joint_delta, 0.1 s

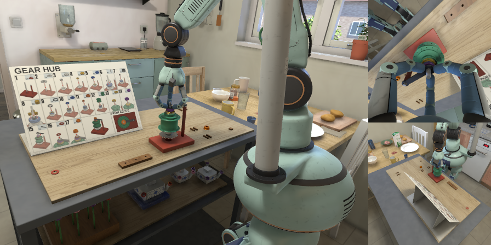R joints -20 6 128 -4 37 6, 322 125 162, 1 1 -100, 96 29 1, 18, tips 0 -19 132, 13 10 133, -13 10 132. Torso joints 264. Base. Camera -295 715 466, 62 -68 -39, -71 -70 8

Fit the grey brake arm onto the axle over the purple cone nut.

R500503500500499500506t500496500i504502500m496502500 B500500500
